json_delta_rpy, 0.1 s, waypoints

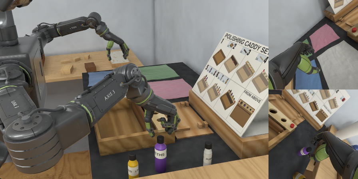R 458 -287 146, 0 0 -100, 99 16 0, 38, tips 15 20 124, 24 74 125, 6 73 125, -10 40 66, -21 39 60. L 440 407 190, -1 0 -100, -100 0 0, 65, tips 15 -7 124, 21 -87 125, 4 -87 125, -13 -87 122, -28 -90 109. Base. Camera 244 -988 591, 18 91 -39, 98 -21 -5

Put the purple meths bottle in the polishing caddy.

{"right": {"position": {"x": -1.1, "y": 0.2, "z": -10.0}, "rotation": {"roll": 0.0, "pitch": -0.1, "yaw": 0.6}, "grip": 0.41, "thumb": {"thumb_x": 0.0, "thumb_y": 0.1, "thumb_z": 0.0}, "index": {"index_x": 0.0, "index_y": 0.7, "index_z": 0.0}, "middle": {"middle_x": 0.0, "middle_y": 0.1, "middle_z": 0.0}, "ring": {"ring_x": 0.0, "ring_y": 0.2, "ring_z": -0.5}, "little": {"little_x": -0.5, "little_y": 0.9, "little_z": -0.7}}, "left": {"position": {"x": -0.2, "y": 0.7, "z": -0.2}, "rotation": {"roll": -0.3, "pitch": 0.2, "yaw": 0.0}, "grip": 0.69, "thumb": {"thumb_x": 0.0, "thumb_y": 0.3, "thumb_z": -0.1}, "index": {"index_x": 0.0, "index_y": -0.3, "index_z": 0.0}, "middle": {"middle_x": 0.0, "middle_y": 0.1, "middle_z": 0.0}, "ring": {"ring_x": 0.0, "ring_y": -0.2, "ring_z": 0.0}, "little": {"little_x": 0.1, "little_y": 0.0, "little_z": 0.0}}, "base": {"forward": 0.0, "left": -0.2, "turn_left": 0.0}}
